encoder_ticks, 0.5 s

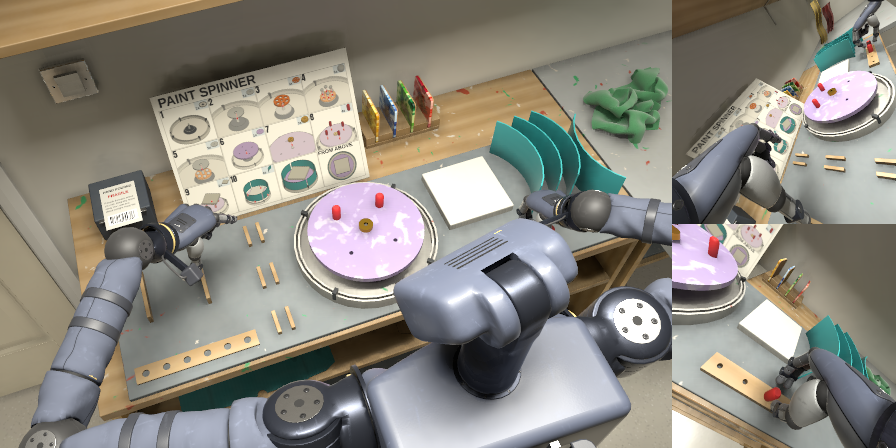R joints 100 89 -120 133 43 -52 60, 419 -333 72, 0 0 -100, 100 3 0, 23, tips 15 28 124, 24 66 126, 6 66 125, -10 40 66, -21 39 59. L joints 65 78 -64 109 108 -46 -29, 517 287 179, 16 -19 -97, -63 74 -25, 72, tips 15 13 123, 16 -105 124, 6 -43 74, -10 -40 67, -21 -39 60. Torso joints 675. Base. Camera -208 246 1199, 56 -15 -82, -30 -95 -3
3181,3057,685,3567,2542,1456,2728,23,15,28,124,24,66,126,6,66,125,-10,40,66,-21,39,59,2788,2936,1320,3283,3275,1527,1719,72,15,13,123,16,-105,124,6,-43,74,-10,-40,67,-21,-39,60,675,0,0,2048

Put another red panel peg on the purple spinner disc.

3150,3041,669,3551,2492,1483,2764,7,15,37,124,24,55,126,6,58,125,-10,40,66,-21,39,59,2788,2936,1320,3283,3275,1527,1719,72,16,13,123,16,-105,124,6,-43,74,-10,-40,66,-21,-38,60,675,0,0,2048
